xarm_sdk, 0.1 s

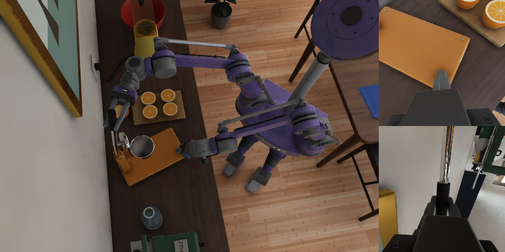R 582 -449 523, 94 33 6, -32 94 -9, 26. L 393 -318 37, 4 -48 -88, -100 -8 -1, 0. Camera 793 -13 1530, -33 -21 -92, -58 81 2
right.set_servo_cartesian([582.4, -448.5, 523.3, -55.3, 83.7, -36.3])
right.set_gripper_position(274)
left.set_servo_cartesian([393.1, -317.8, 36.6, -179.6, -28.7, -85.7])
left.set_gripper_position(0)

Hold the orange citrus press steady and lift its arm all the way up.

right.set_servo_cartesian([596.5, -455.5, 522.3, -41.7, 84.8, -22.7])
right.set_gripper_position(0)
left.set_servo_cartesian([393.9, -317.3, 29.6, -179.8, -28.0, -85.6])
left.set_gripper_position(1)
